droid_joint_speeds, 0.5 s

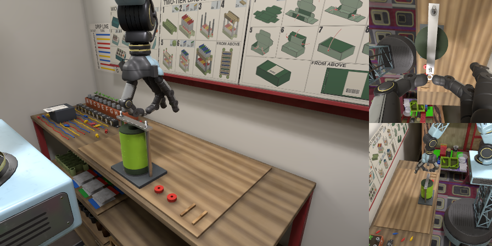R joints 11 18 32 130 -17 35 36, 509 142 1032, 0 0 -100, 100 -4 0, 8, tips 0 -18 158, 30 101 173, 0 13 160, -30 101 173. Torso joints 556. Base. Camera 81 -400 1275, 69 62 -38, 66 -75 -2

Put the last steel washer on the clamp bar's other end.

[-0.04, 0.05, -0.04, 0.01, -0.05, -0.05, 0.04, 1.00, 0.000, 0.000, 0.000, 0.000, 0.000, 0.000, 0.000, 0.000, 0.000, 0.000, 0.000, 0.000, 0.000, 0.000, 0.000, 0.000]
